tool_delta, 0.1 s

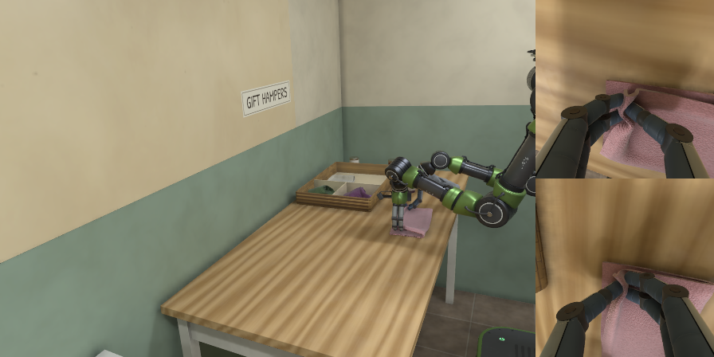R 546 693 1706, -23 97 5, 95 24 -22, 0, tips 0 -10 145, 12 8 146, -12 7 146. L 447 695 1507, -9 98 -19, 40 21 89, 0, tips 0 9 145, 12 -8 146, -12 -7 147. Base. Camera 1500, -2 29 96, 100 8 0

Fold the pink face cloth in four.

R500500500500500500538t500480500i500521500m500521500 L500500501500500500537t500521501i500479500m500480499 B500500500
